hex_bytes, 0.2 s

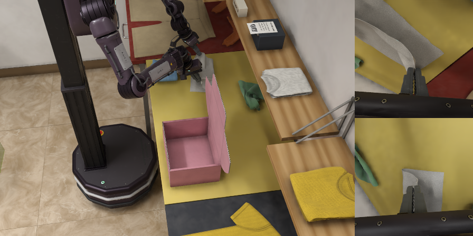R 92 1314 1411, 46 88 14, -89 45 10, 2. L 101 1323 1623, 50 87 -5, -42 28 86, 3. Base. Camera 1397, -1 75 66, 100 1 0

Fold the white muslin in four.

81295B82F835828811FFF8B889A83389480078DF34800800800
